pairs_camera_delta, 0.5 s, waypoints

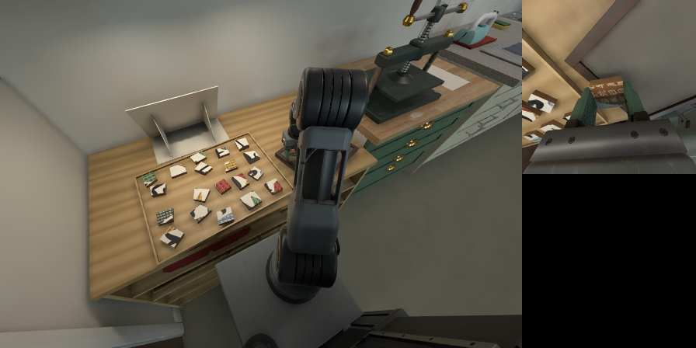R 130 -86 805, -1 59 81, 98 -17 14, 44. Base. Head -27 54. Camera 666, 0 -59 -81

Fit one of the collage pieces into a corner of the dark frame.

position x=+144 y=-33 z=+23 rotation rx=+0.2 ry=+21.0 rz=+28.0 grip=-2
